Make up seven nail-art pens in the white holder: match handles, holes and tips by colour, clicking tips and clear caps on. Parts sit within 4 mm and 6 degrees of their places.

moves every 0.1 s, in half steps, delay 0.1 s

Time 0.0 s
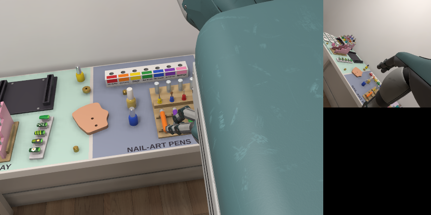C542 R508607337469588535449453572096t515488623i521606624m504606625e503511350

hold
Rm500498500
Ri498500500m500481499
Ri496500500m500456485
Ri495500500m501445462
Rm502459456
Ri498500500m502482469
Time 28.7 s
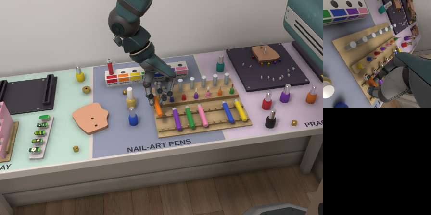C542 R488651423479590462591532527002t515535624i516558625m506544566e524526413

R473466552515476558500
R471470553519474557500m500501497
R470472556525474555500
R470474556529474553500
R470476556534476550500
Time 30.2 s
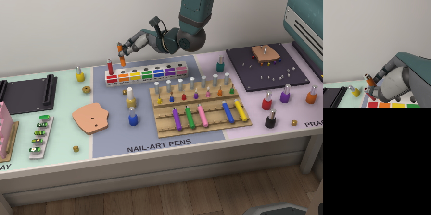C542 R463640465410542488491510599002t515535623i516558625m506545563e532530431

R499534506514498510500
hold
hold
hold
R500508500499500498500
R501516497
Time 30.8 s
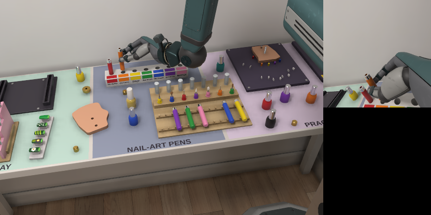C542 R462645466408537491490500600002t515535623i516558625m506545563e533543431

R501518497
R500516500
R500510500
hold
hold
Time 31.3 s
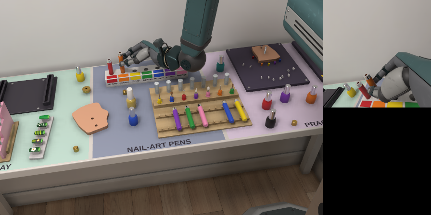C542 R462649466408538490490500599002t515535623i516558625m506545563e533547431

hold
R501508502
R501518502
R500524500
R500522500
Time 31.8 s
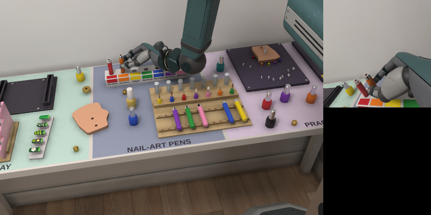C542 R462652466408538491490500599002t515535623i516558625m506545563e533549431

R500514500
hold
hold
Rt501510497i502489496
Rt500503499i500496499
Rt500499500i500501500
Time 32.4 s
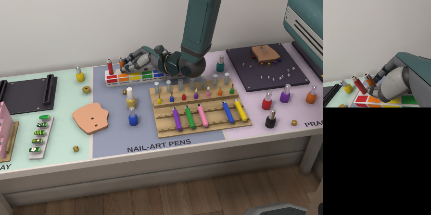C542 R462654466408538490490500599002t516535624i516558625m506545563e533552430

Rt500498500i500502500
Ri500502500
hold
R503498501
R514488500496502498500
R529478500490504492500
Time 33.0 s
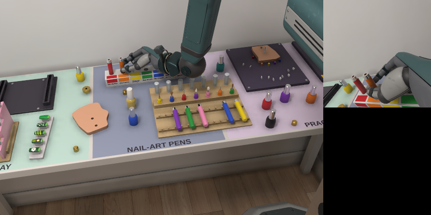C542 R463654466408538491490500599006t516532624i516561625m506545562e533552430

R548476489478506481500i500501500m500500502
R564478476463508470500t500499500i500502500m500499507
R579480466455512463500i499502500m500499505
R587482461454514461500m500499507
R589484457456514460500t500499501m500501504
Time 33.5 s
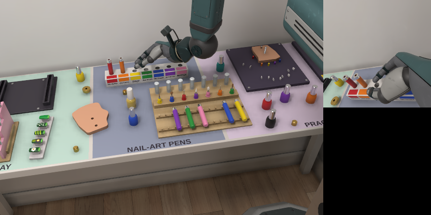C542 R477650462416552486500525597007t516532624i516562625m506544568e534530433

R590486454456516460500
R590488454455518458500m500500502
R591488453456520457500
R592490455458520456500
R591494456461520456500m500500502
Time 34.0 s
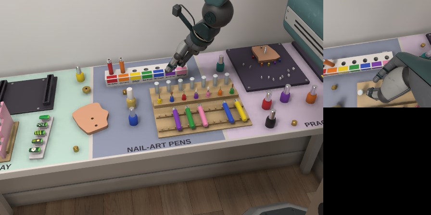C542 R501647450436571473529556578008t515530625i515563625m507544572e539507432

R588496455460520455500
R586496456461522454500m500500501
R586498456463522453500
R584504456464522454500
R581508455466522453500
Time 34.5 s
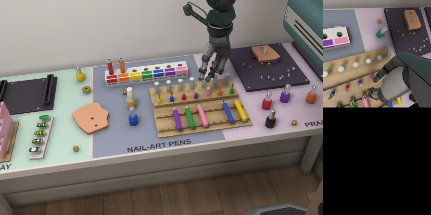C542 R526646437460581457566558547008t515530625i515563625m507544574e544500433

R576512459466522450500
R568520461466520450500
R557528466470518452500
R535534477477512462500
R514536485485506474500
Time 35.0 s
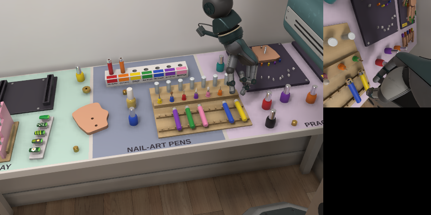C542 R546650426484578439593533518008t515530625i515563625m507544574e542511438

R503524493493502486500
hold
hold
hold
R499508498
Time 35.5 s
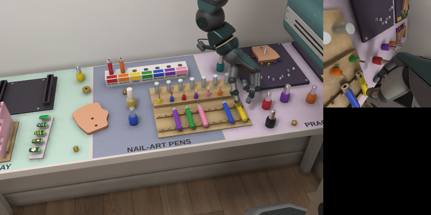C542 R548655424492575434597522513008t515530625i515563625m507544574e540520439

R496516498500498500500
R493522497
R493526497500498500500
R494524499500498500500
R496518501
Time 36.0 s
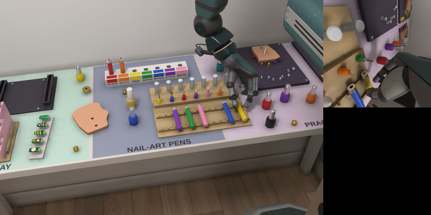C542 R547659424493575434597522514008t515530625i515563625m507544574e539525439

hold
R500504500
hold
hold
Rt500506500i501496500
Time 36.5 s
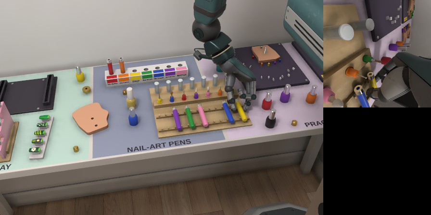C542 R546662424493575434596522515008t515530625i515563625m507544574e538528439

hold
Rt500506500i501496500
Rt500502499i500499499
Rt500507498i500493498m500500499
Rt501513495i502488496m500500497
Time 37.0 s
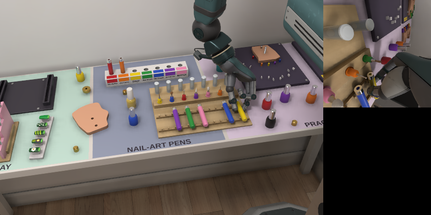C542 R547662424493575434596522515003t515534625i516560625m507544574e538527439

R500496500t501516494i502485495
R498480501502498506500m500500497
R493464504505494514500i502485495m500500497
R471454517512488528500m500500497
R448452530519480543500m500500497
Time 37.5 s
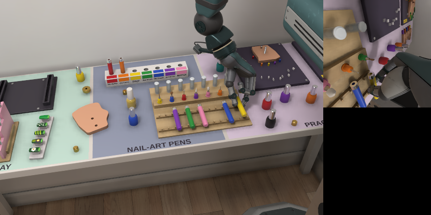C542 R545657425490576436594528518001t515536624i516559625m507544569e539522438

R430456540524474549500
R422462545526472550500m500500497
R417464552528472549500
R415468553530470548500t502515495m500500497
R413472554531470546500
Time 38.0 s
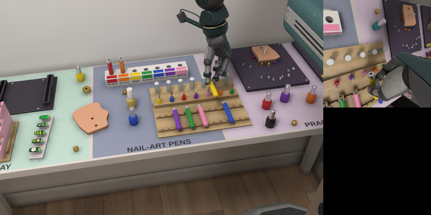C542 R524646437469580448566557549001t515536624i516559625m507544566e542503433

R412474552536470546500m500501498
R412478552537472545500
R410482553538472542500
R410486553541472540500
R412490552544472540500
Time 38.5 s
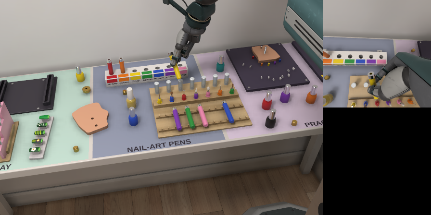C542 R500640451450578463525554581001t515536624i516559625m507545563e542499431

R414494551546474539500
R415500550546476536500
R420512546548478535500
R431522541547482534500
R454532529538488528500
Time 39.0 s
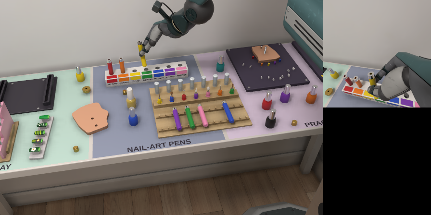C542 R477640465432570481491518598001t515536624i516559625m507545563e537512432

R477538516527492518500
R494528506514496510500
R501512502
hold
hold
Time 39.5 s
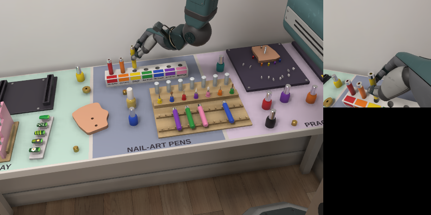C542 R471645468425565488484500599001t515536624i516559625m507545563e535528434

hold
R499508498504498502500
R497516495508496502500
R498520497
R499518498
R502512499
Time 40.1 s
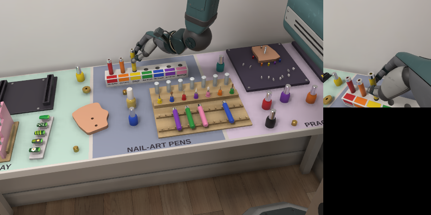C542 R471648467424564489483496598001t515536624i516559625m507545563e534531434

hold
hold
hold
R500510500
R500518500
R500522500
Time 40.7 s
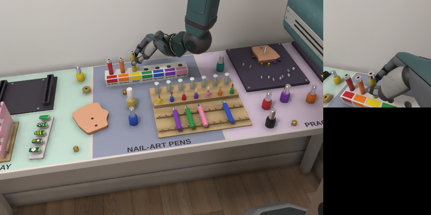C542 R471650467424564489483496598001t515536624i516559625m507545563e534534434

R500520500
R500514500
hold
hold
Rt501511497i502488496
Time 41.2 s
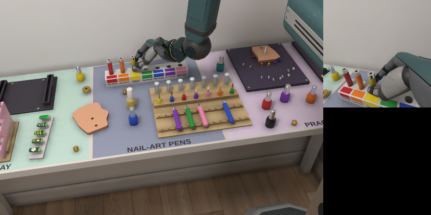C542 R471654467424564489483496598001t515536624i516559625m507545563e534538434

Rt500504499i500496499
Rt500499500i500501500
Rt500497500i500503500
Rt500497500i500503500
hold
Rt500498500m500500502
hold
R503498501m500499504
R513484501496502498500t500499500m499498508
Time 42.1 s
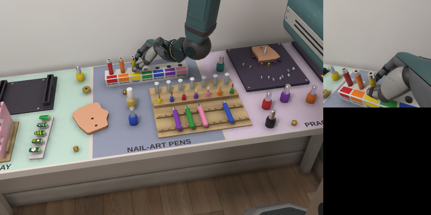C542 R471654467424564489483496598008t515531624i516563626m507545565e534538434

R526468499489506495500
R538462491474512491500m499501504
R543466478458518485500m500500502
R544472465449522479500m500500502
R544480458449524474500
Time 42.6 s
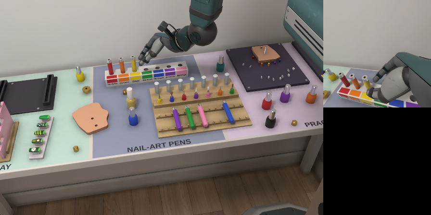C542 R478647465428567484491515599008t515531624i516563626m506544572e536524434

R541488453449526471500
R539492450451528470500
R539494447453528466500
R538496445457530464500
R537500444460530462500
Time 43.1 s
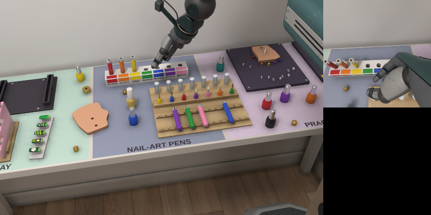C542 R490644452439573469523554581008t515531624i516563626m506543574e538507430

R534504443463532460500
R534506443465532456500
R532506444470530452500
R530508441474530450500
R529510442480530449500
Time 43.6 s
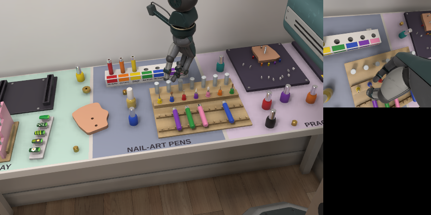C542 R500645437457581459564559549008t515531624i516563626m506543574e535504424

R529514442485528445500
R526518446488524443500
R522522451492522442500
R520526458497520446500
R514528471501514458500
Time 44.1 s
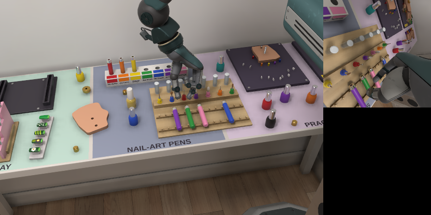C542 R508649422489589456595523523008t515531624i516563626m506543574e527517418

R507526486501510473500
R504516495500506486500
R503506501
hold
hold
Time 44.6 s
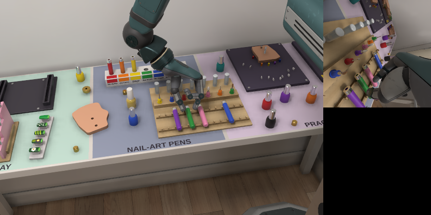C542 R511654418507590457599500515008t515531624i516563626m506543574e524531415

R499508498500500500500
R499516498
R499524498499500498500
R500528500
R500526500
